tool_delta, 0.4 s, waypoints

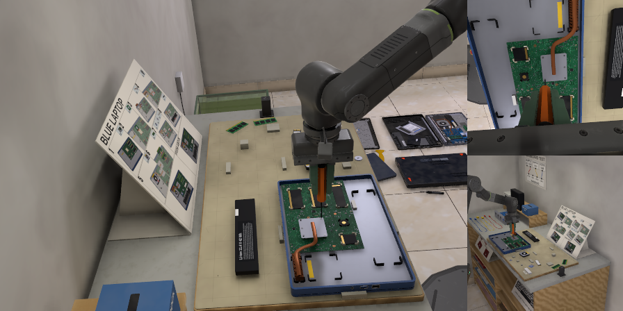R 120 596 759, 0 100 0, -100 0 0, 17. Base. Camera 724, -5 55 83, 100 10 0

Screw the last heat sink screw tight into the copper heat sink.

R500501498501500503483 B500500500
